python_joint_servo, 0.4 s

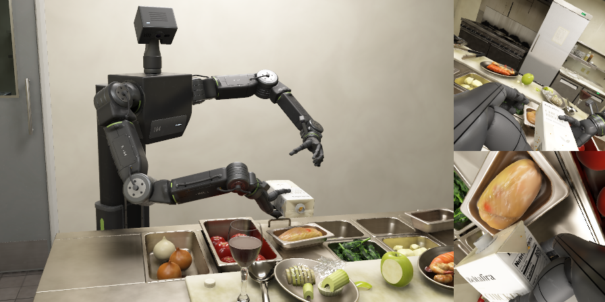R joints 29 13 -26 86 59 -64 142, 595 1 110, 46 89 1, -4 4 -100, 54, tips 12 9 106, 17 75 107, 3 76 106, -11 76 102, -23 75 92. L joints 104 54 -139 83 -153 -44 -47, 556 204 209, -24 -90 -37, -97 26 0, 81, tips 12 11 103, 17 -89 104, 3 -90 105, -11 -90 102, -24 -88 86. Torso joints 841. Camera 1177 -1268 572, -52 82 -22, 84 54 2
right.servo_j([0.508, 0.229, -0.461, 1.499, 1.022, -1.119, 2.474])
right.gripper.move(0.054)
right.move_thumb(0.012, 0.009, 0.106)
right.move_index(0.017, 0.075, 0.107)
right.move_middle(0.003, 0.076, 0.106)
right.move_ring(-0.011, 0.076, 0.102)
right.move_little(-0.023, 0.075, 0.092)
left.servo_j([1.820, 0.942, -2.425, 1.447, -2.667, -0.772, -0.819])
left.gripper.move(0.081)
left.move_thumb(0.012, 0.011, 0.103)
left.move_index(0.017, -0.089, 0.104)
left.move_middle(0.003, -0.090, 0.105)
left.move_ring(-0.011, -0.090, 0.102)
left.move_little(-0.024, -0.088, 0.086)
torso.move(0.841)

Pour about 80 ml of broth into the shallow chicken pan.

right.servo_j([0.507, 0.227, -0.446, 1.494, 1.053, -1.127, 2.473])
right.gripper.move(0.039)
right.move_thumb(0.015, 0.040, 0.098)
right.move_index(0.018, 0.059, 0.105)
right.move_middle(0.003, 0.061, 0.103)
right.move_ring(-0.011, 0.071, 0.102)
right.move_little(-0.023, 0.072, 0.092)
left.move_thumb(0.013, 0.011, 0.103)
left.move_middle(0.003, -0.089, 0.106)
left.move_little(-0.024, -0.087, 0.086)
